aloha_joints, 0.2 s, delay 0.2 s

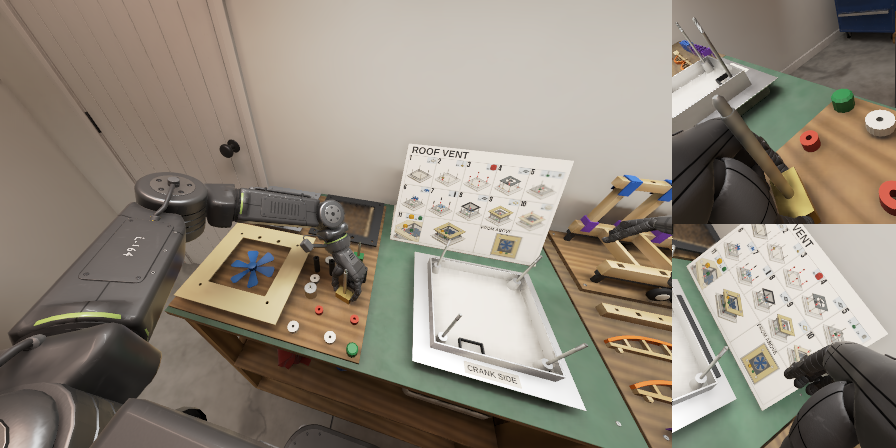R joints 127 79 -119 90 108 -62 -19, 518 -437 226, 0 0 -100, 90 44 0, 81, tips 13 -10 103, 18 89 104, 3 90 105, -11 90 102, -24 88 86. L joints 89 33 -113 89 134 -62 -66, 426 77 32, -29 10 -95, 31 95 0, 22, tips 13 -16 104, 13 -63 105, 5 -37 59, -8 -33 53, -17 -33 48. Torso joints 727. Base. Camera 134 20 543, 71 19 -68, 26 -97 0
[1.558, 0.582, -1.964, 1.558, 2.340, -1.086, -1.145, 0.27, 0.013, -0.016, 0.104, 0.013, -0.063, 0.105, 0.005, -0.037, 0.059, -0.008, -0.033, 0.053, -0.017, -0.033, 0.048, 2.217, 1.385, -2.080, 1.570, 1.879, -1.077, -0.326, 1.00, 0.013, -0.010, 0.103, 0.018, 0.089, 0.104, 0.003, 0.090, 0.105, -0.011, 0.090, 0.102, -0.024, 0.088, 0.086, 0.727, 0.000, 0.000, 0.000]

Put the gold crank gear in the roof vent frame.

[1.606, 0.593, -1.942, 1.594, 2.346, -1.118, -1.112, 0.08, 0.014, -0.034, 0.100, 0.015, -0.045, 0.101, 0.005, -0.037, 0.056, -0.008, -0.033, 0.050, -0.017, -0.033, 0.045, 2.217, 1.386, -2.080, 1.571, 1.878, -1.077, -0.326, 1.00, 0.013, -0.010, 0.103, 0.018, 0.089, 0.104, 0.003, 0.090, 0.105, -0.011, 0.090, 0.102, -0.024, 0.088, 0.086, 0.727, 0.000, 0.000, 0.000]
